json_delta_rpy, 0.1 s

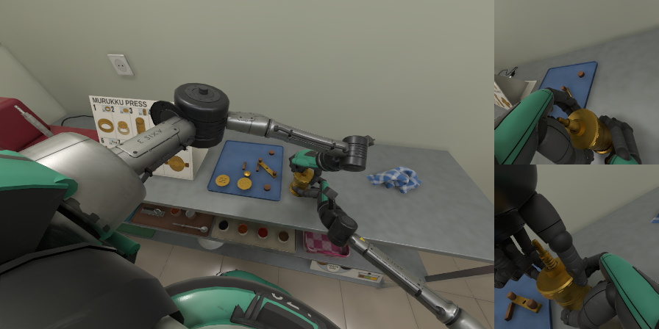R 496 -6 42, 36 79 -49, 91 -42 0, 50, tips 15 13 124, 24 77 125, 6 78 125, -10 43 56, -22 42 51. L 493 -2 100, 0 0 -100, -57 -82 1, 62, tips 15 -7 124, 24 -85 125, 6 -83 126, -10 -42 57, -21 -41 52. Base. Head 23 46. Camera 102 31 559, 59 27 -76, 39 -92 -3

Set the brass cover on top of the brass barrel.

{"right": {"grip": 0.36}, "left": {"position": {"x": 0.5, "y": -0.5, "z": 0.1}, "rotation": {"roll": 0.0, "pitch": -0.1, "yaw": -6.5}, "grip": 0.49}}
